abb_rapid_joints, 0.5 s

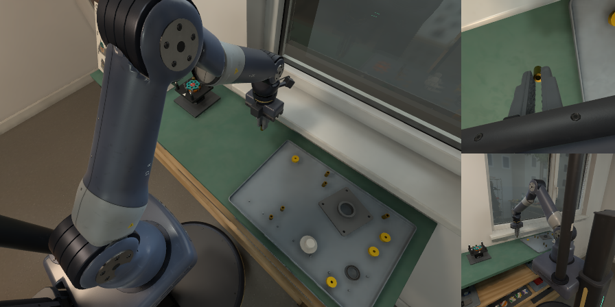R joints -5 50 74 -1 56 4, 580 41 113, 0 -1 -100, 1 -100 1, 11. Torso joints 557. Base. Camera 207 -234 691, 32 40 -86, 70 -71 -7
MoveAbsJ [-4.7,49.9,74.1,-0.8,56.1,4.3], vmax, fine, tool0;
g_MoveTo 10.8;
Set_torso [556.8];
Set_base [0.0,0.0,0.0];

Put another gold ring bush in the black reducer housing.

MoveAbsJ [-20.7,51.1,66.5,-0.3,62.6,19.9], vmax, fine, tool0;
g_MoveTo 0.2;
